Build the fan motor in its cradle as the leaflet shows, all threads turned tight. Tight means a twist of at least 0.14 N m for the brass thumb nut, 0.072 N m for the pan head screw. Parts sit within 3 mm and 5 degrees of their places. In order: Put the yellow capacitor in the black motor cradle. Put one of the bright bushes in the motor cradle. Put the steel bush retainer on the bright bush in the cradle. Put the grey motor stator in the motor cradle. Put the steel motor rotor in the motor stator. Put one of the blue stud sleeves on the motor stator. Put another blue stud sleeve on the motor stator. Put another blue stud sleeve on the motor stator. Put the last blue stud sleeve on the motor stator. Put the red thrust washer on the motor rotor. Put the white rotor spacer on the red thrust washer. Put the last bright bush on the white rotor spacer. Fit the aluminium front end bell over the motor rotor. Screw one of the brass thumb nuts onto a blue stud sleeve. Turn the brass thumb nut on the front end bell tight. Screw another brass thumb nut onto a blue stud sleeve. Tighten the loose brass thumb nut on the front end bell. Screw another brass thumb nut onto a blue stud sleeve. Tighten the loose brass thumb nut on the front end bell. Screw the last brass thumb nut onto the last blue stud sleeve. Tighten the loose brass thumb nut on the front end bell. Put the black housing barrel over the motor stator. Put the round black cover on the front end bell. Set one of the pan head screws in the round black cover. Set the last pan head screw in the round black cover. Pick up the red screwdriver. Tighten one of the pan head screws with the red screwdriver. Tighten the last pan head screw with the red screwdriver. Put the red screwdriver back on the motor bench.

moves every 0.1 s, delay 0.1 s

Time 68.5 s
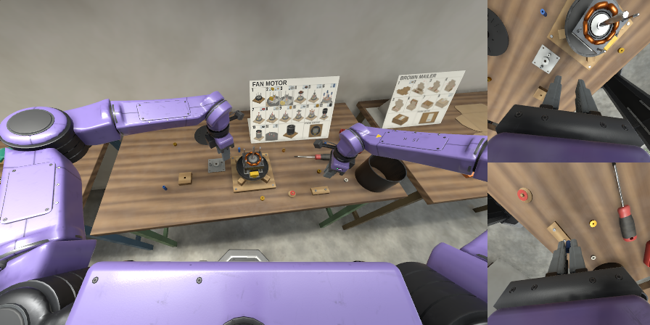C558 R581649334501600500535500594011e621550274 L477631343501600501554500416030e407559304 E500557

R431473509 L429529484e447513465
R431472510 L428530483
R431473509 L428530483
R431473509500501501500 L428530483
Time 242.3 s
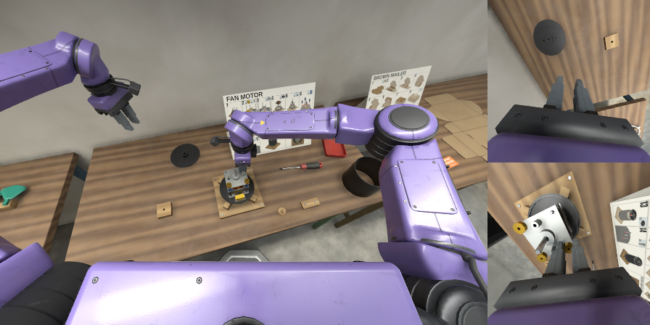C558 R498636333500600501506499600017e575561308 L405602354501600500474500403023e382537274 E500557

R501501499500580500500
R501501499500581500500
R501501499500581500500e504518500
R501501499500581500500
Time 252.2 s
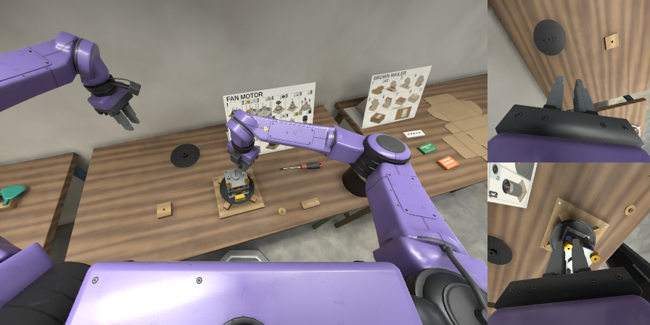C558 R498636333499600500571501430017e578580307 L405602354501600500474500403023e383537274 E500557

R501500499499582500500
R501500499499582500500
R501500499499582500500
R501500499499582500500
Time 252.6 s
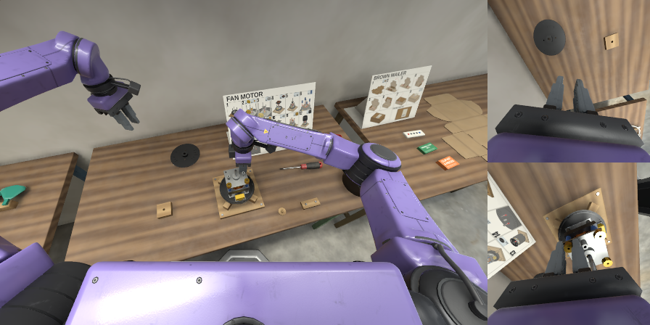C558 R498636333499600501493501400017e578587306 L405602354501600500474500403023e383537274 E500557

R501500499499582500500e491533490
R501500499499572500500e488538487
R501500499499549500500
R501500499499527501500
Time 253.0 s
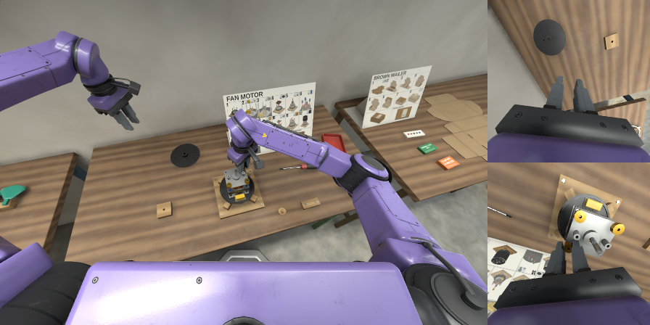C558 R498636333500600501422500437017e576596303 L405602354501600500474500403023e383537274 E500557

hold
hold
hold
hold
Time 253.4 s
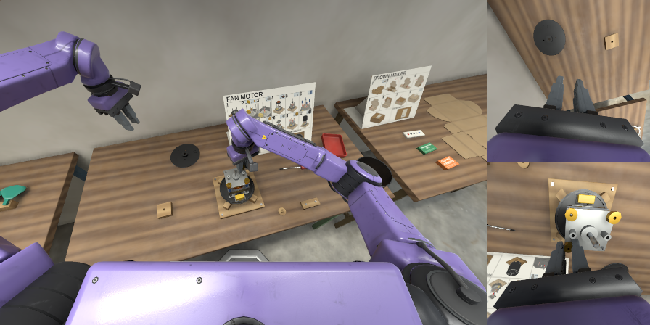C558 R498636333499600501413500450017e574601302 L405602354501600500474500403023e383537274 E500557

R501500499500499500510
R501500499500499500506
hold
R501500500
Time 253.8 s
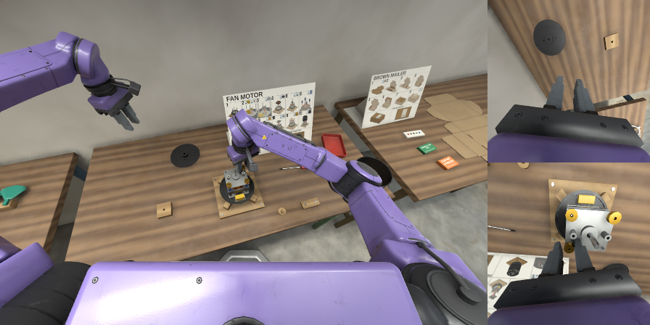C558 R498636333499600501413500450023e574601302 L405602354501600500474500403023e382537274 E500557

R500496500500492500500
R500487500500478500500
R500482500500460500500
R500485500500443500500
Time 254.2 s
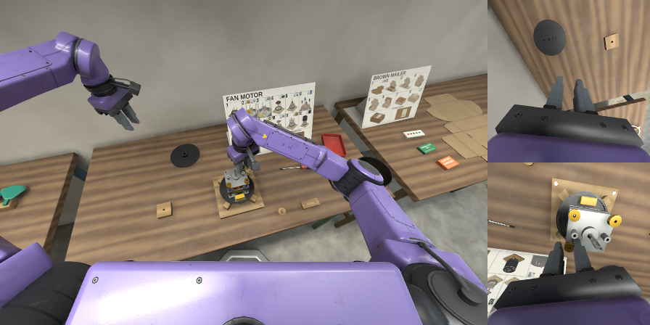C558 R498634333499600500420500441023e574599302 L405602354501600500474500403023e382537274 E500557

R500491500500432500500
R500496500500425500500
R500499501500423501500
R500500500500422501500
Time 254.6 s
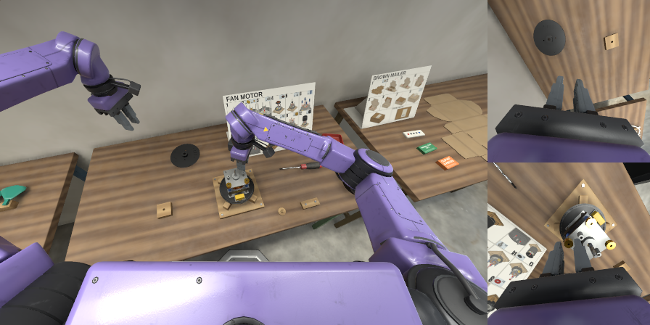C558 R498631333499600500477500403023e576592305 L405602354501600500474500403023e382537274 E500557

R500500500500422501500
R500500500501422500500e504480504
R500499500501421500500
R500499500501421500500
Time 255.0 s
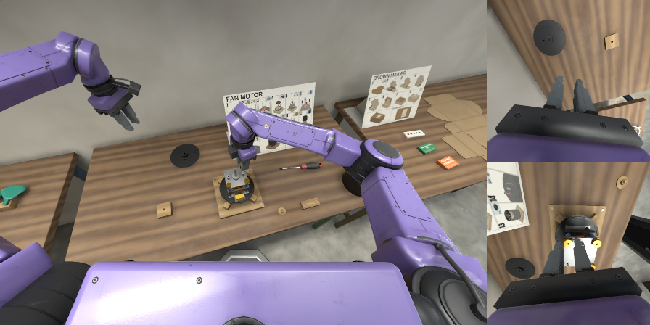C558 R498631333499600500555500417023e577585306 L405602354501600500474500403023e382537274 E500557

R500499500500421500500
R500500500500422501500
R500500500500422501500e501483502
R501500500500422501500
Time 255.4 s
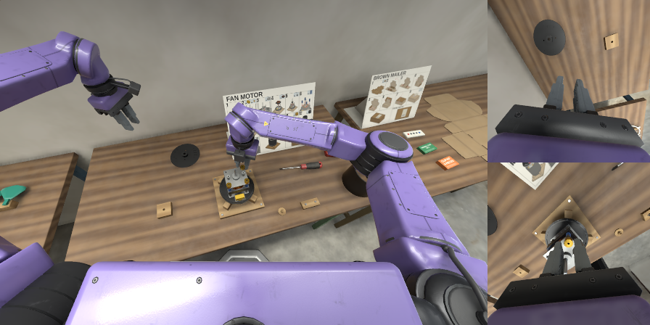C558 R498631333500600500599500485023e578578307 L405602354501600500474500403023e382537274 E500557

R501499500501421500500
R501499500501421500500 L500500500
R500499500501421500500
R499500500500421500500
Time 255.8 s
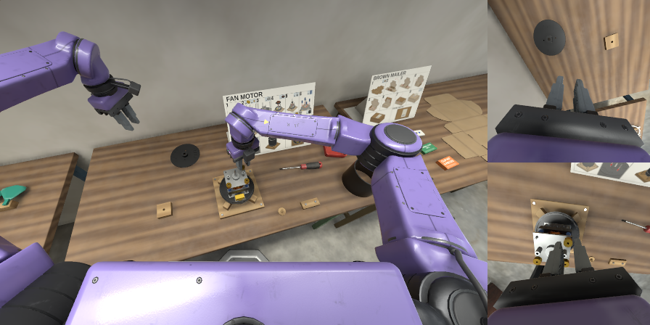C558 R498631333500600500578500562023e578573308 L405602354501600500474500403023e382537274 E500557

R500500500500422500500e500485500
R500500500500422500500
R500500500500422500500
R500499500500421500500
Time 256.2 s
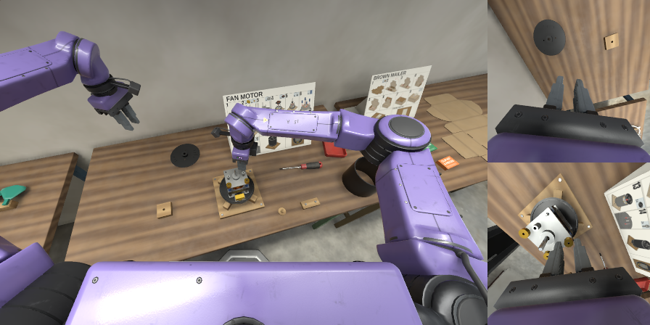C558 R498631333500600500507500600023e578567308 L405602354501600500474500403023e382537274 E500557

R500500500500421500500
R500499500500421500500e500488499
R500500500500421500500
R500500499500421500500
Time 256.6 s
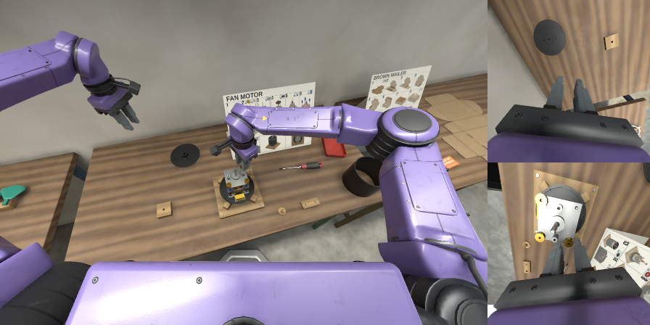C558 R498631333500600500431500573023e577563308 L405601354501600500474500403023e382537274 E500557

R500500500500421500500
R500500500500422500500
R500504500500423500500
R500513500500427500500
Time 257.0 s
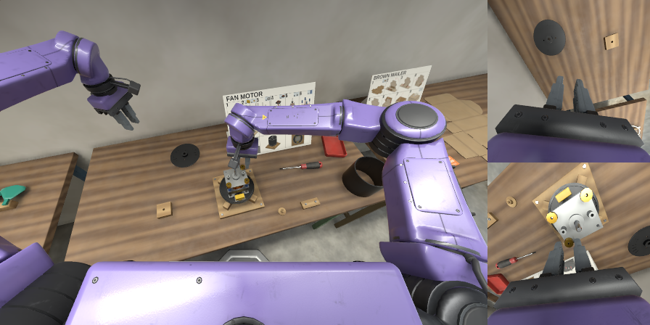C558 R498631333500600501400500499023e576559308 L405601354501600500474500403023e382537274 E500557

R500518500500439500500
R500515500500459500500
hold
hold
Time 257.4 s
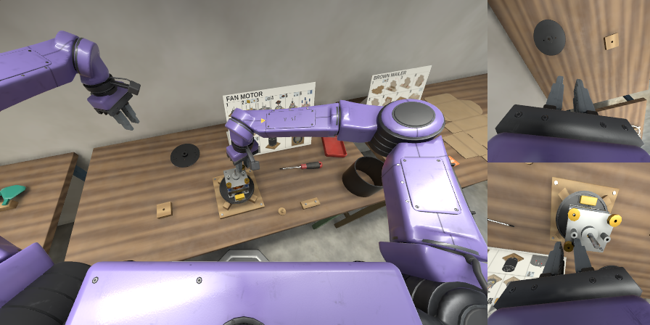C558 R498635333500600500419500441023e575558308 L405601354501600500474500403023e382537274 E500557

hold
hold
hold
R501500500500500500477
hold
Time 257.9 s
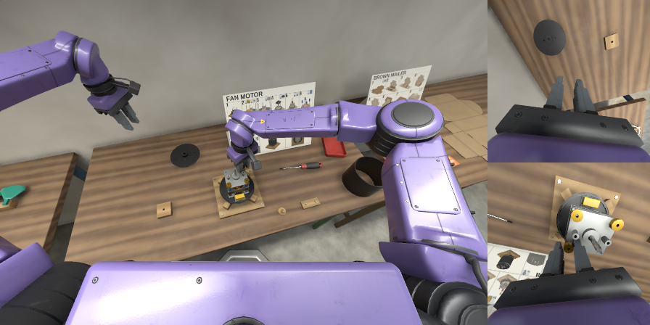C558 R498636333500600500422500438023e575558308 L405601354501600500474500403023e382537274 E500557

hold
hold
R501500500500511500500e503504500
R501500500500534500500
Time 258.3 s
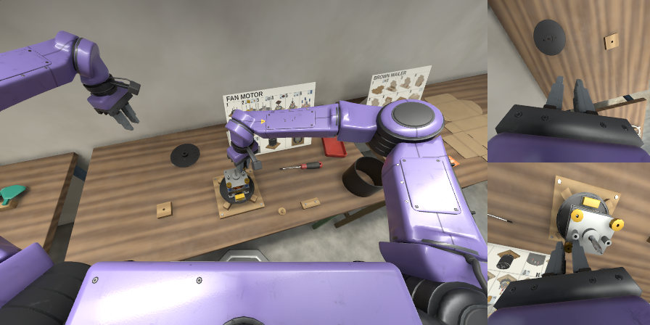C558 R498636333500600500421500438017e575558308 L405601354501600500474500403023e383537274 E500557

R500500500500556500500
R500500500500572500500
R501500500500578500500
R501500500500581500500e505514500
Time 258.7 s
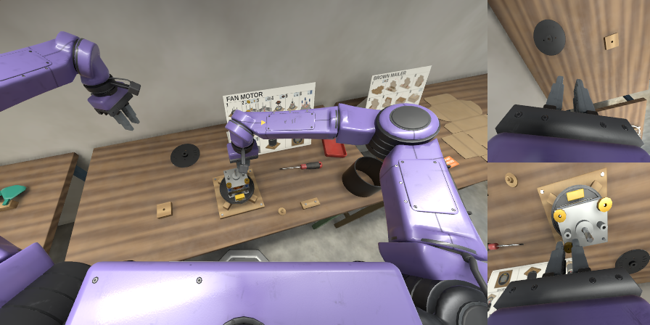C558 R498636333500600500401500488017e576561308 L405602354501600500474500403023e382537274 E500557

R501500500500582500500
R501500500500582500500
R501500500500582501500
R501500500500582501500
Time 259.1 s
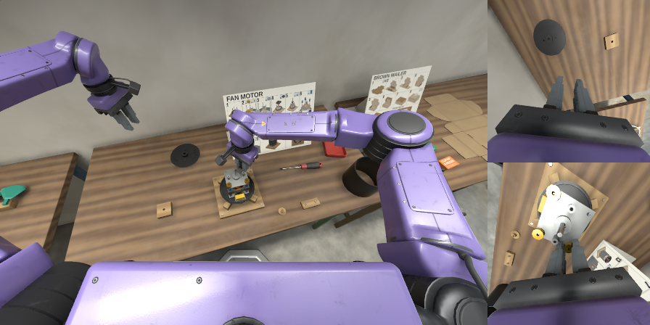C558 R498636333500600501426500567017e577565308 L405601354501600500474500403023e383537274 E500557

R501500500500583501500e504518499 Le500500501
R501500500500583500500
R501500500499583500500
R502500500499582500500
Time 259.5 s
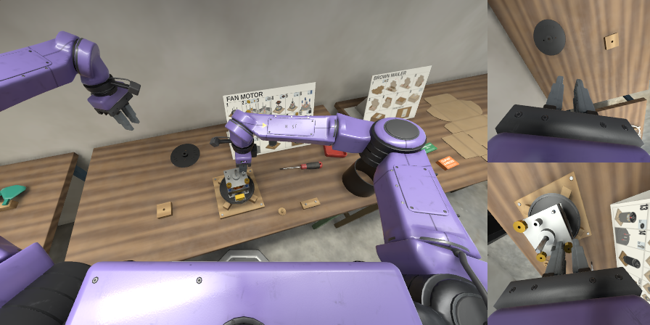C558 R498636333500600501504499600017e578569308 L405602354501600500474500403023e383537274 E500557

R502500499499582500500
R502500499500582500500e502519498
R502500499500583500500
R501500499500583500500
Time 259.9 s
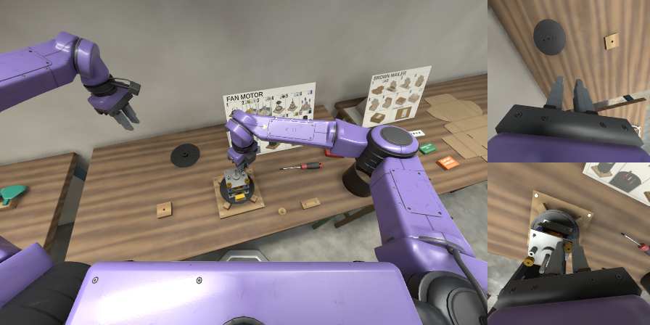C558 R498636333500600500578500562017e578575308 L405602354501600500474500403023e383537274 E500557

R501500499499583500500
R501500499499582500500e499524496
R501500499499582500500
R501500499499582500500
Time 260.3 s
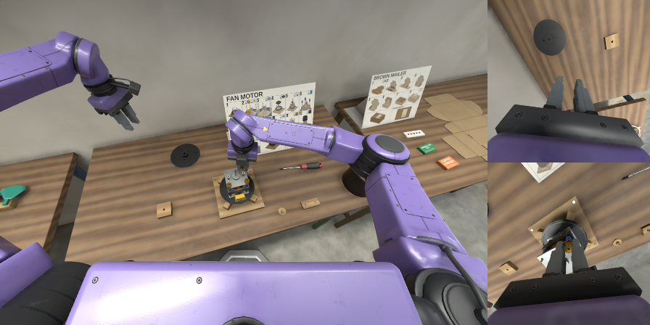C558 R498636333500600500598500481017e578581307 L405602354501600500474500403023e383537274 E500557

R501500499499582500500
R501500499500582500500
R501500499500583500500
R501500499500583500500
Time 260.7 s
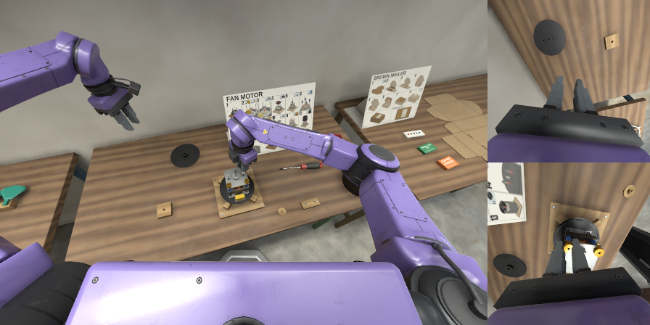C558 R498636333500600500549500413017e577588306 L405602354501600500474500403023e383537274 E500557

R501500499499583500500
R501500499499582500500
R501500499499582500500
R501500499500582500500e491527490
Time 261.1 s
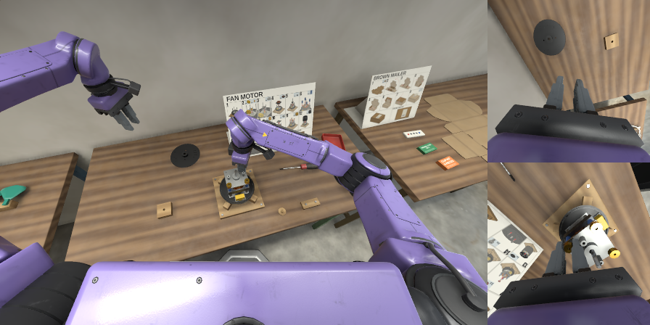C558 R498636333500600501465500406017e576595304 L405602354501600500474500403023e383537274 E500557

R501500499500571500500e489529488
R501500499500549501500
hold
hold
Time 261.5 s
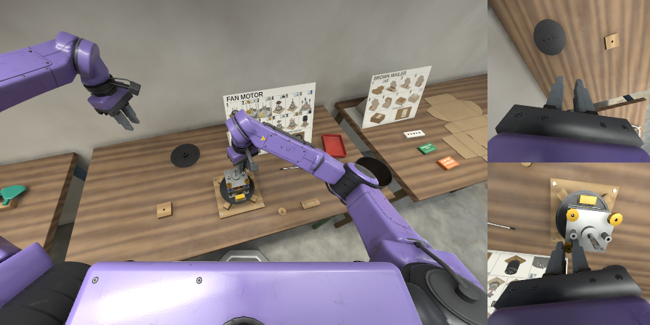C558 R498636333500600501413500451017e573602301 L405602354501600500474500403023e383537274 E500557

hold
hold
hold
R501500500499499500510
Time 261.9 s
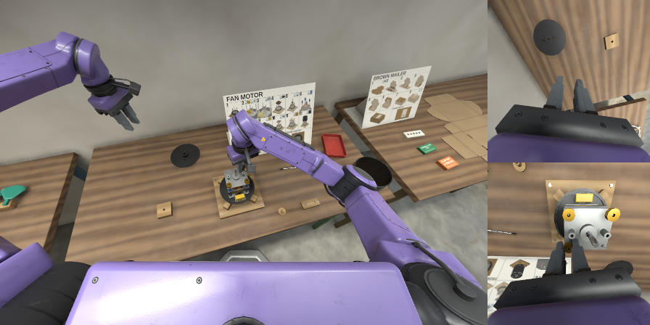C558 R498636333499600501410500456017e573604300 L405602354501600500474500403023e383537274 E500557

R501500500499499500506
R501500500
hold
R500496500500491500500
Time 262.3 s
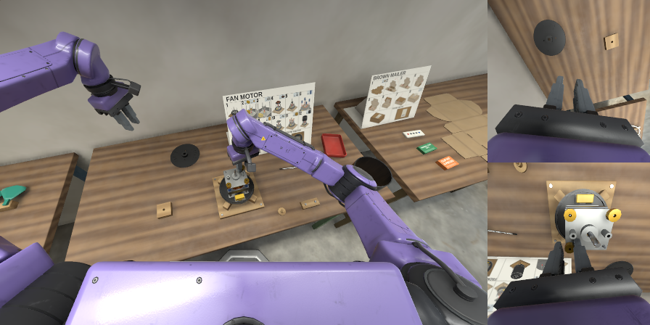C558 R498636333499600500410499456023e572604300 L405602354501600500474500403023e382537274 E500557

R500487500501473500500
R500482500501452500500
R500484500501435500500
R500491500500425500500
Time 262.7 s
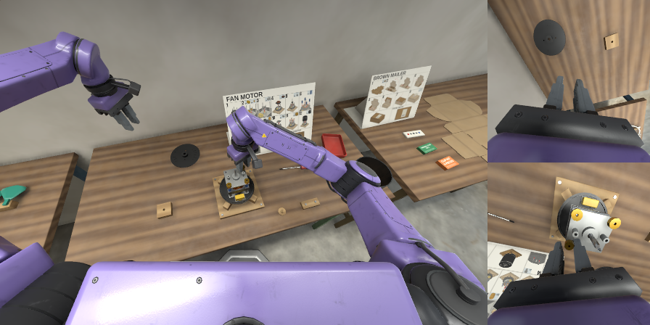C558 R498633333499600501427500432023e573601302 L405602354501600500474500403023e382537274 E500557

R500496500500420500500
R500498500500418500500
R500499500500417500500
R500499500500417500500
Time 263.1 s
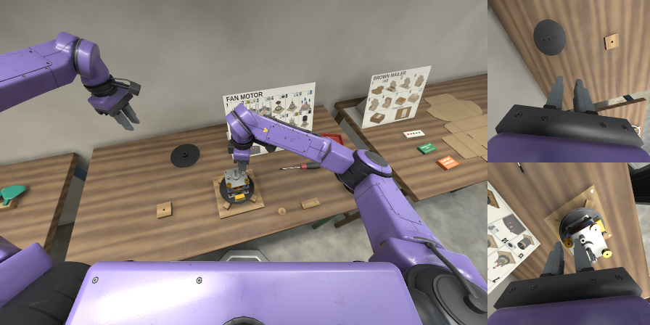C558 R498631333500600500502500400023e576593305 L405602354501600500474500403023e382537274 E500557

R500500499500416500500
R501500499500416500500e505479504
R501500500500416500500
R501500500500417501500
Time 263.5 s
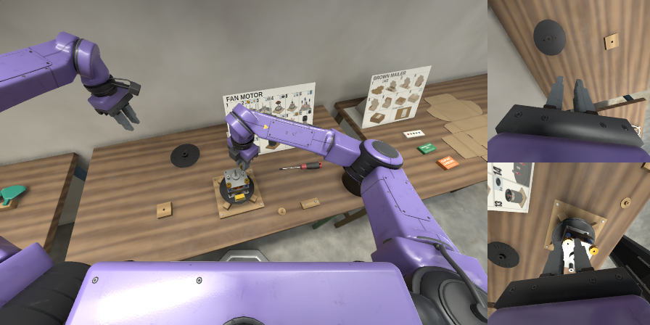C558 R498631333500600500578500438023e577585306 L405602354501600500474500403023e382537274 E500557

R500499500500417501500
R500499500500417501500
R500499500500416500500
R500500500501416500500e500482502
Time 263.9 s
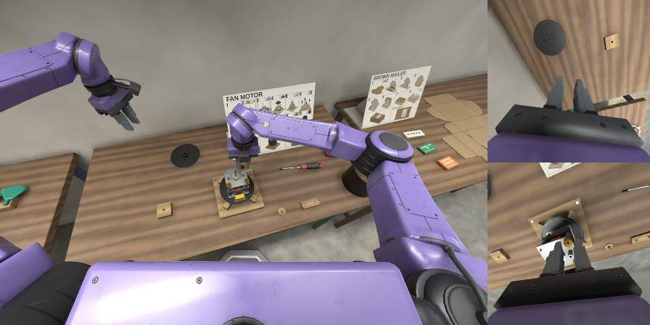C558 R498631333500600500598500520023e578579307 L405602354501600500474500403023e382537274 E500557

R500500500501416500500
R500500500500416500500
R500499500500417500500
R500499500500417500500
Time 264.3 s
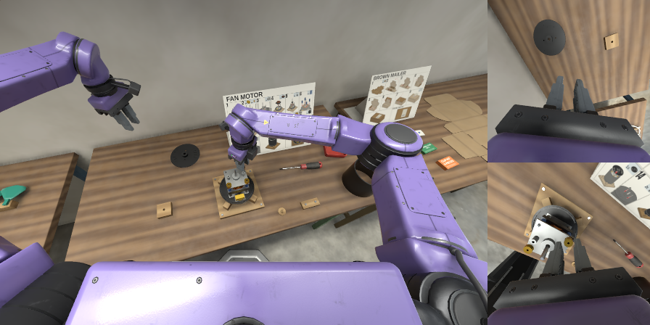C558 R498631333500600500546500589023e578572308 L405602354501600500474500403023e382537274 E500557

R500499500500417501500e500484500
R500500500500416501500
R500500500500416500500
R500500500500416500500
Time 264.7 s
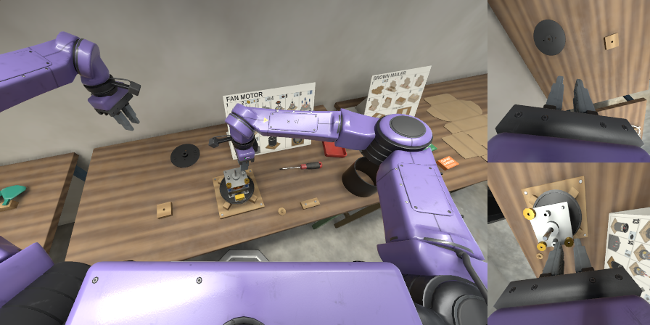C558 R498631333499600500462499592023e578567308 L405602354501600500474500403023e382537274 E500557

R500499500500416500500e497488500
R500500500500416500500
R500500500500417500500
R500504500501419500500
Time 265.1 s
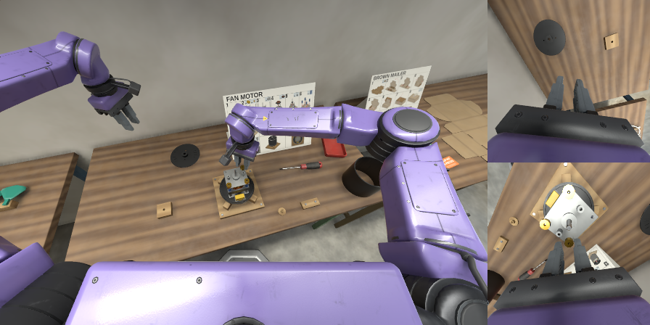C558 R498631333500600500404499529023e577563308 L405602354501600500474500403023e382537274 E500557

R500513500500424500500
R500518499500437500500
R500515500500458500500
hold
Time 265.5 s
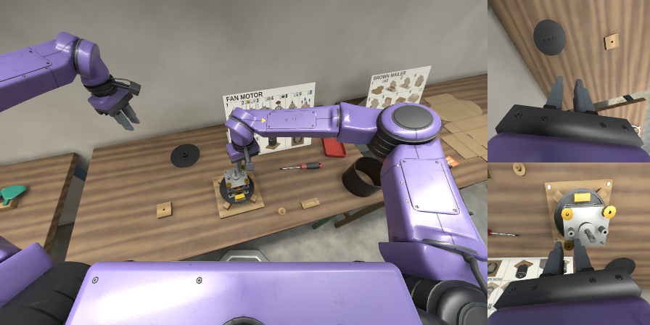C558 R498635333500600500411500454023e576560308 L405602354501600500474500403023e382537274 E500557

hold
hold
hold
hold
